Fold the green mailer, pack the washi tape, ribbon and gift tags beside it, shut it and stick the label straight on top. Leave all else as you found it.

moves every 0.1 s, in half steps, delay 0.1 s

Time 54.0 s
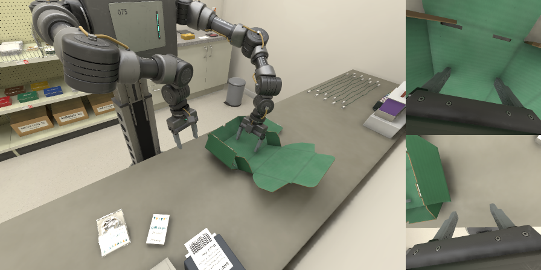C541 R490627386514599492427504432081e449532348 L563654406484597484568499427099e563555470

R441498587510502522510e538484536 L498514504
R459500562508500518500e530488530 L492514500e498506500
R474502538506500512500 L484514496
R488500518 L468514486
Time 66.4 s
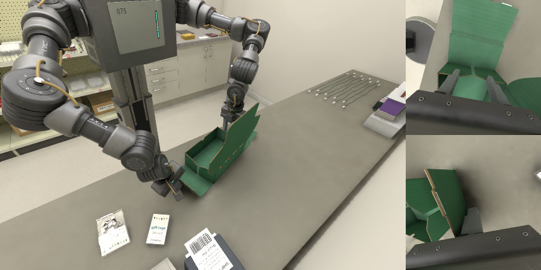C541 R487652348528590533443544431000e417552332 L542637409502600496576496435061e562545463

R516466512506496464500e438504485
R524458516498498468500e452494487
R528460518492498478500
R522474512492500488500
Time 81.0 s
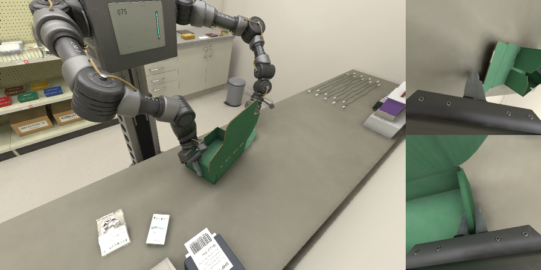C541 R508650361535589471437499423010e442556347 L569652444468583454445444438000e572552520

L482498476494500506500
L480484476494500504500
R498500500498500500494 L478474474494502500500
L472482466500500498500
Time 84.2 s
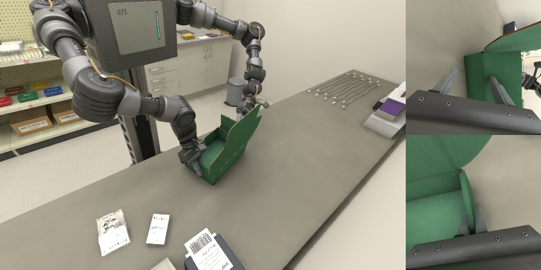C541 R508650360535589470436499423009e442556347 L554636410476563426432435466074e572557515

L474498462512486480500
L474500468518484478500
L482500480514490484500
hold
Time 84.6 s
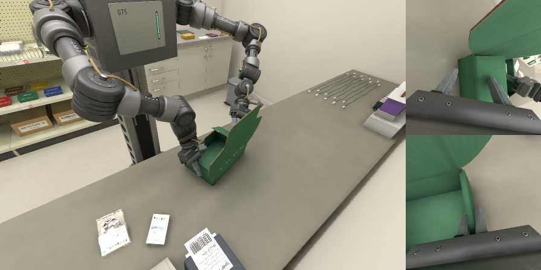C541 R508650360535589470436499423009e442556347 L549635402492571430427447456068e572556506

L498506500
L500504500502500500489
hold
hold
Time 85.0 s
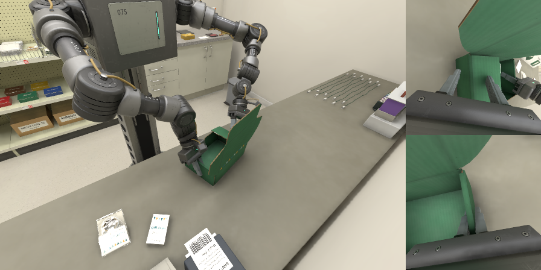C541 R508650360535589470436499423009e442556347 L548634402493572431427449455058e572556503

L502506502
hold
hold
L492512494506496490500
L482520484512492482494
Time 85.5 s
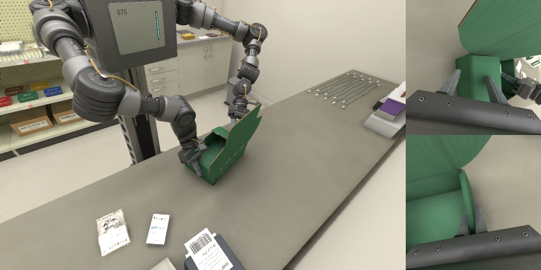C541 R508650360535589470436499423009e442556347 L548634402493572431427449455058e572556503

L484528484524484474500
L494534492536476468484e479486380
L504536502540472466500e466482362
L506536506538472468490e452494363
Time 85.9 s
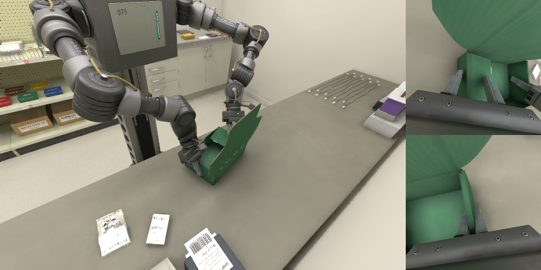C541 R508650360535589470436499423009e442556347 L545639399512581442426469441043e570556488

L510536508536472468500
L510532508534476472493
L510524510524482480495
L508516508514490490473
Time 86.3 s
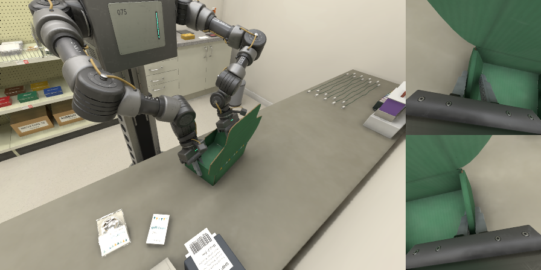C541 R508650360535589470436499423009e442556347 L547645400539586467435501424026e559556462

L506510508
L506508508500500500500
L508508508498504504500
L508506506496506508500
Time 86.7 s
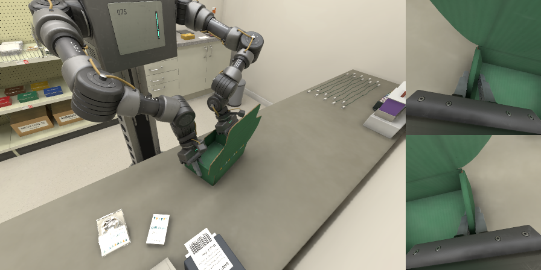C541 R508650360535589470436499423009e442556347 L547646401542586470437504422021e557557460

L506506506496508508500
L502504504494508508500
L498502502496508508500
hold
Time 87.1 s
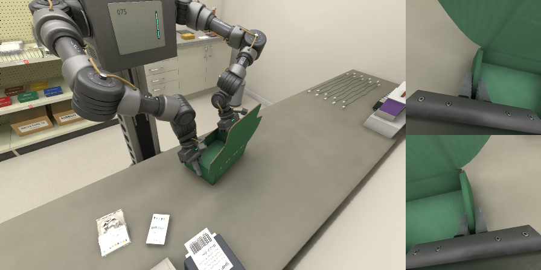C541 R508649361534589470436499423009e442556347 L548646402537586464434497425009e562556467

hold
hold
L496516500500502502500
L496528500504498500504
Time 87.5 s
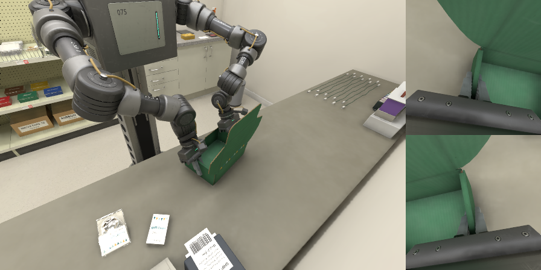C541 R508649361535589470436499423009e442556347 L548646402537586464434497425009e562556467

L496542500504500500500
L498554500504500500509
L498562500502500502500
L504542498
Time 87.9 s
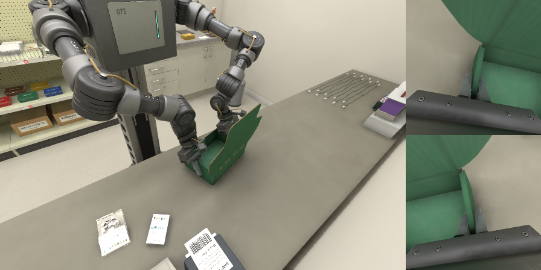C541 R508650361534589470436499423009e443556347 L548649402538587468435501424010e559559465

L504544496
L506546494
L506548494
L508548492
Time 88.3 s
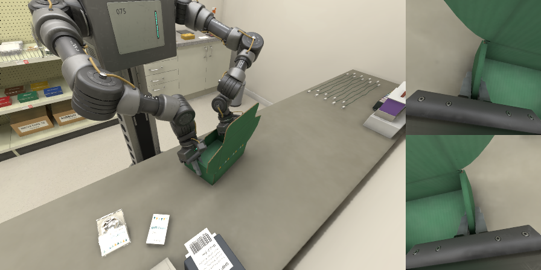C541 R508650361534589470436499424009e443556347 L547651403534589470434500425010e560559465

hold
R506506496500500500500 L506506496500500500500
hold
hold
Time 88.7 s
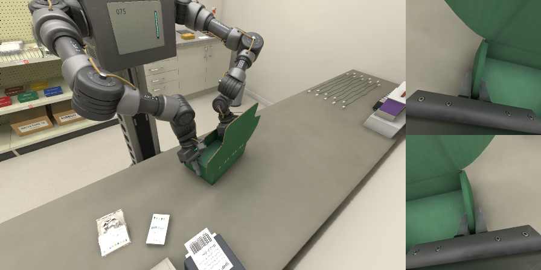C541 R508650361534589470435499424010e443556347 L547651403532591472434500424010e560559465

hold
L502506498
L500500500500500500500
hold
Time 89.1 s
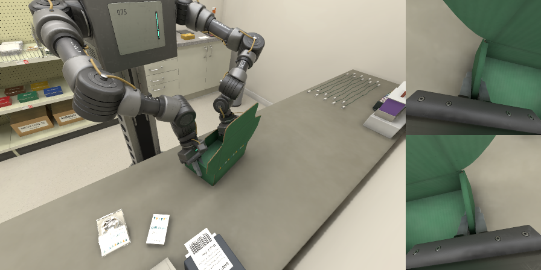C541 R508650360534589469435499424009e443556347 L547651402532591472434500425009e560559465

hold
hold
L502500498
L500500500500500500500
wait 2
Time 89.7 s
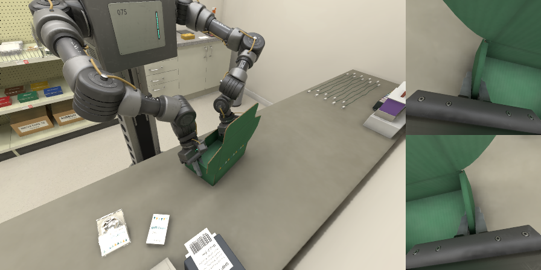C541 R508650360534589470435499424009e443556347 L547651402531591473435500424009e560559465

hold
R502502502500498500521 L500500500500500500520
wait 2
R500502498500500500500
R500502498
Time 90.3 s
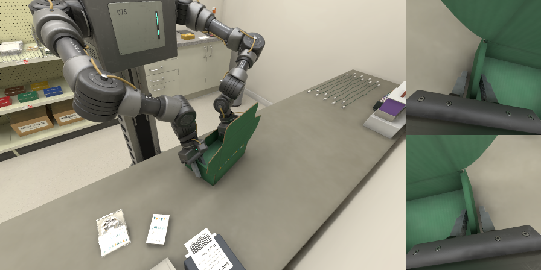C541 R508650360534589470436499423030e443556347 L547651402531591473435500424029e560559465

hold
R500496500 L500496500498500498500
R498480500 L500486500494500494500
R496454502498500498503 L498464504494502492503
R492422506498502496500 L492432510494502492500
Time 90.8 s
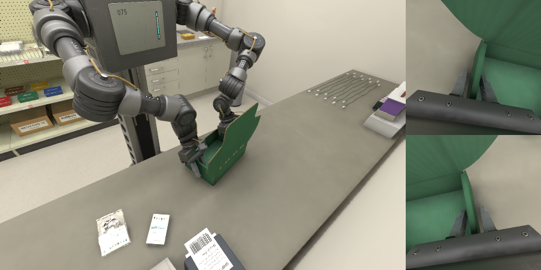C541 R508649360534589470436499424030e443555347 L547650402533590471435500424029e560558465

R480406502498504496513 L490406514494504492504
R454410485500506496500 L494398524498510492500e518412496
R426436463502508500514 L506410538506522494500e522390510
R405468443504510504500 L523432552518536496500
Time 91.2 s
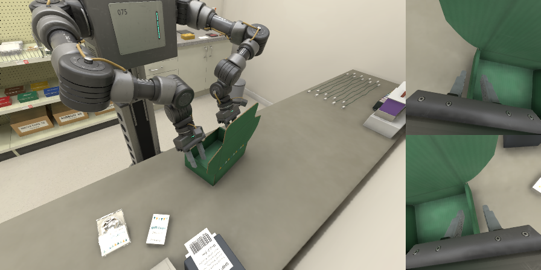C541 R504631360536588468434500425043e439545342 L546633406536587466432501427033e563547465

R393488433506512508514 L535448564526548498500
R391496433508512508500e393482451 L543458571530554500500
R391496435508512508514e389478457 L545458573530556500497
R391496435506512508500 L543458573528556500500
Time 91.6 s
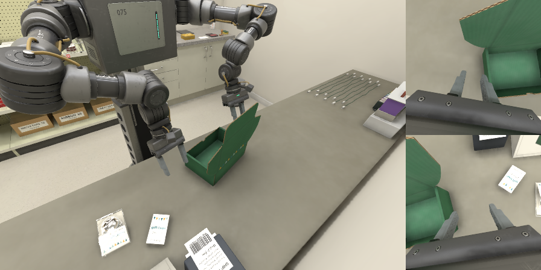C541 R483627347531590469428501430071e420539331 L552621418529591470413512453033e570532479

R389496431506512508517 L543458571528554498500
R393502429508514508500 L539462568526550498500
R397510425508514506505 L535466558524544500500
R403518423506514504500 L526476542518532500500
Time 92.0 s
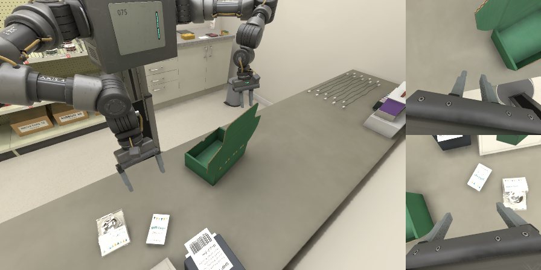C541 R461626333523593471422500437101e396537325 L561612433520596479402518492030e574523497

R413528419502512502500e404508505 L516486524510520500500
R427540417500512502500e428512507 L506494510
R441546425500510500500
R461536446500508500500 L502502500
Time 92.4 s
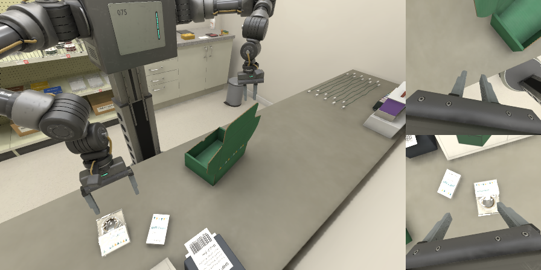C541 R442632316518594472417500445104e376539325 L564609439516597484402518510030e574520502

R478520466
R492508486
hold
hold
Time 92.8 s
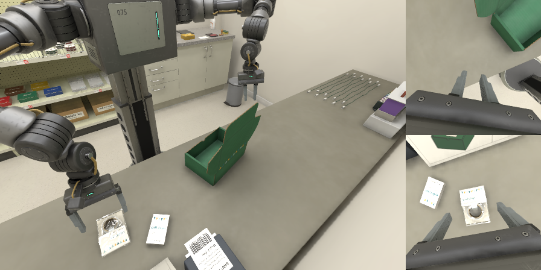C541 R437637308517594472415500448104e371541326 L565609439516597485402518510030e574520502

hold
hold
hold
R500498502 L500498502
R498496504
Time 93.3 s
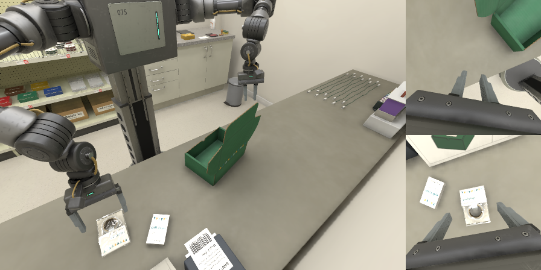C541 R437637308517594471415500448104e371541326 L565609439517597485402518510030e574520502

L500498502
R498500500500502500500 L500498502
R500500498
hold
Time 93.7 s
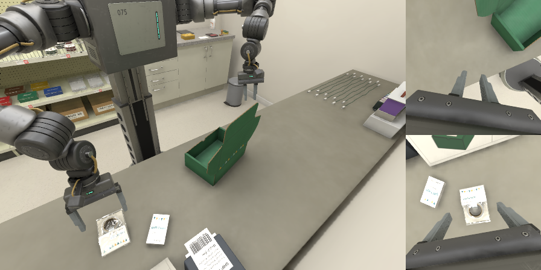C541 R436637308517594471415500448104e370541326 L565608439517597484402518510030e574520503

hold
R502508500
R502520498
R502542494498502500500
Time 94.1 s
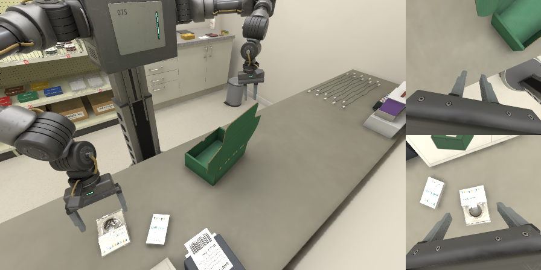C541 R437637308517594471414500448104e371541326 L565608439517597484402518510030e574520503

R504562490498504498500
R504566492
R504556494
R502538498
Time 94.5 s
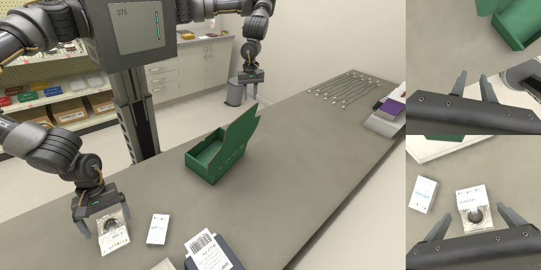C541 R438648306517594470413500450104e374548327 L565608439517597484402518510030e574520503

R500520500
R500508500
hold
hold
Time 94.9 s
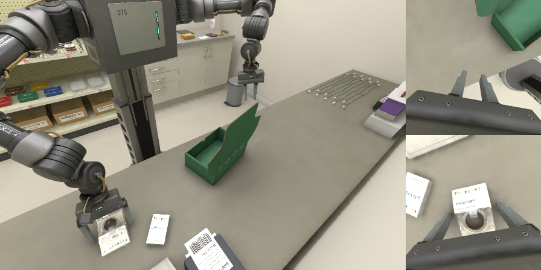C541 R438654306517594470414500450104e375551327 L565608439517597484402518510030e574520503

R500500500500502500475
hold
hold
hold
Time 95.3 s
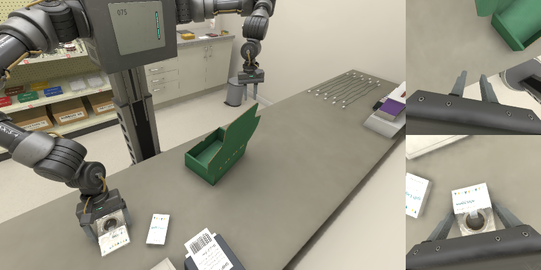C541 R438654306517594470413500451085e375551327 L565608439517597485402518510030e574520503

hold
R500496502
R500492502500500500497
R498468504e494476496
R494440508
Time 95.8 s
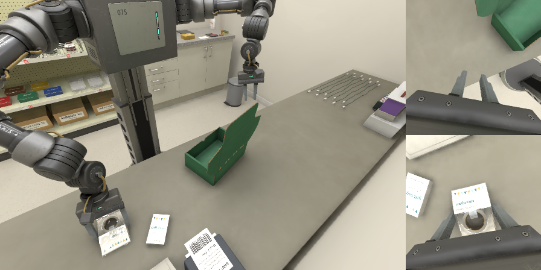C541 R438653306517594470413500451081e375551327 L565608439517597485402518510030e574520503

R500416522500498500500
R510404540500496500500
R531414560500492502500
R549432575500488502500 L500500500
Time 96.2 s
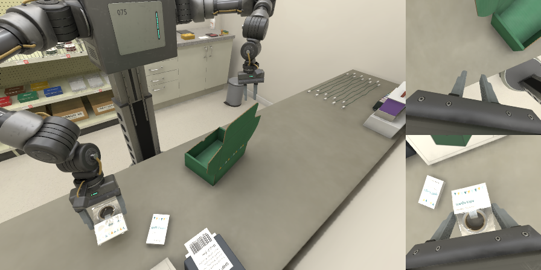C541 R439635312518594470414501449081e373540326 L564608439517597485402518510030e574520503

R569454583500488502500e578476489
R581468583500488500500e598478493 L502500500502500500500
R587482579500490500500
R589490577502490500500 L500500500
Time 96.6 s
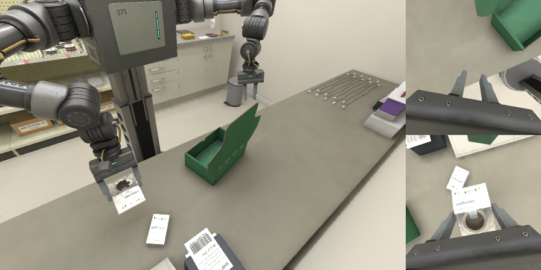C541 R451627327520594471418500442081e386537324 L565608439517597485402518510030e574520502

R591496575502490502500
R595498573500490500500
R595500573500492500500e620494531
R595502573500492500500e625478543
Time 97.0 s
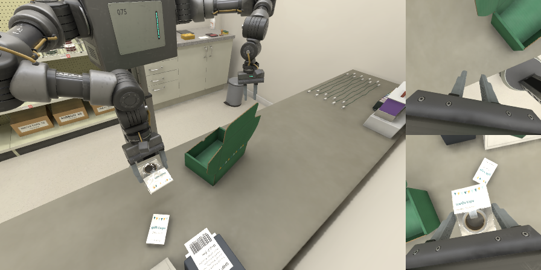C541 R472625344522594473423500436081e416536329 L565608439517598485402518510030e574520502

R595500571500492500500e617480547
R595500571500492500500e605496551
R595500571500492500500e597506555
R595502571500492500500e593508563
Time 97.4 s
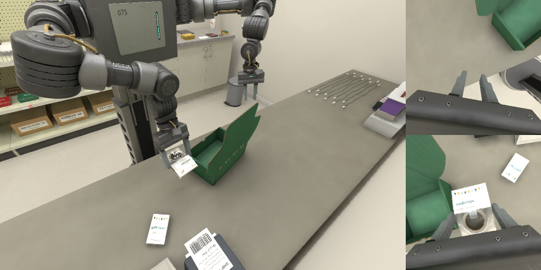C541 R489626357523594474426500433081e434534337 L565608439517598485402518510030e574520502

R595502571500492500500e587506565
R595500571500490500500e579506567
R593500571500490498500e573504571
R585502565500492498500
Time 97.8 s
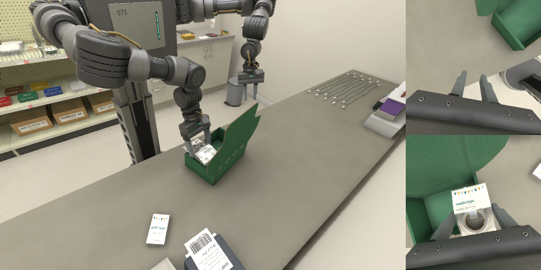C541 R512626374524594476431499427081e456536355 L565608439517598485402518510030e574520502

R569500551
R546500535500496500500
R522500516
R508500506
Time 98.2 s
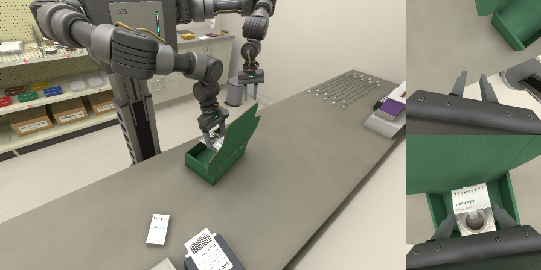C541 R524626383525594477434499425081e463537364 L565608439517598485402518510030e574520502

hold
R498500500
hold
hold
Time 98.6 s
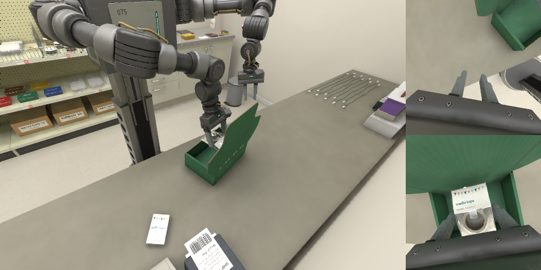C541 R525626384525594477434500425081e464537365 L565608439517598485402518510030e574520502

R500512500
R500526498
R502552498
R506572496500498498500
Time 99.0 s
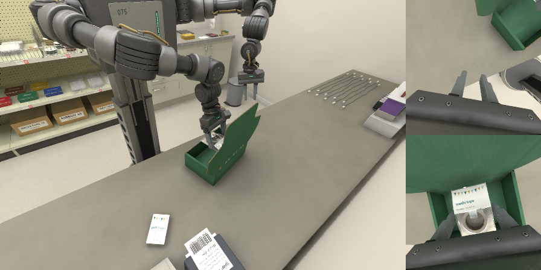C541 R525629384525594477434499425081e464539366 L565608439517598485402518510030e574520502

R506590496
R506590496500498500500
R504574498
R502548498
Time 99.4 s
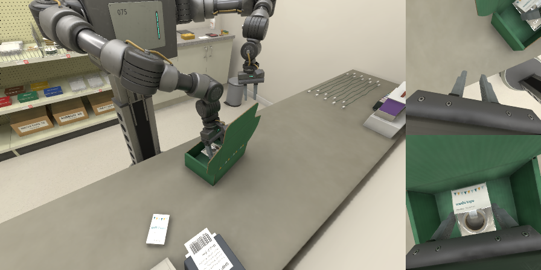C541 R526648383525594478435500424081e464553370 L565608439517598485402518510030e574520502

R500526500
R498514500500500498515
hold
R500502500500500500500
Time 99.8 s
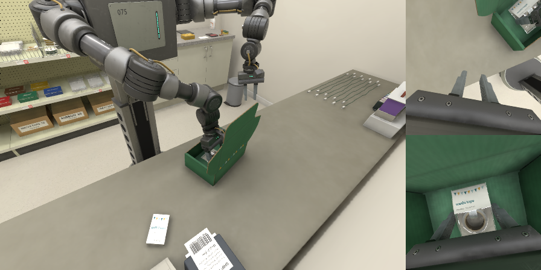C541 R527653383526594478435500424081e464556371 L565608439517598485402518510030e574520502

hold
R500496500
R498482500
R496464500
